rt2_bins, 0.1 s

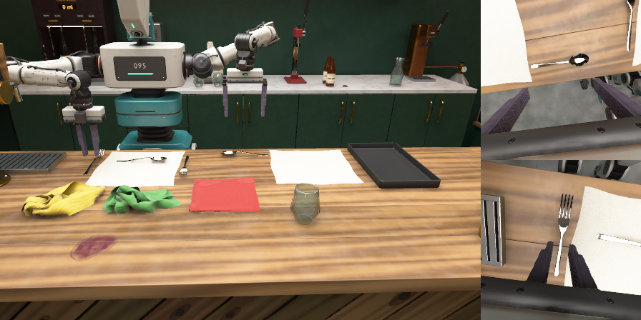R 403 -146 971, 0 0 -100, 1 100 0, 31. L 294 413 1083, 0 0 -100, 0 -100 0, 128. Base. Camera 1599 353 1463, -91 3 -40, 3 100 1

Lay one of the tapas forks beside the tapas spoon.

0 128 128 124 128 128 128 200 128 128 128 128 128 128 0 128 128 128
